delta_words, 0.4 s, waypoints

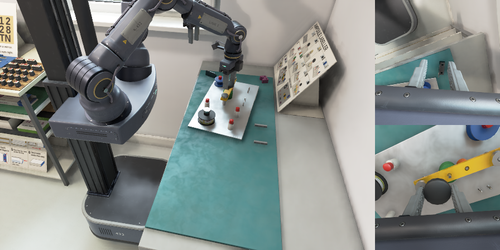R 176 603 965, 0 100 0, 62 0 79, 46. L 29 525 1246, 0 100 -1, 61 0 79, 36. Base. Camera 714, 0 66 75, 100 0 0

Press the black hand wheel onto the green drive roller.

R right 8 down 8 away 30 tipaway 0 close 10 L right 0 B500500500
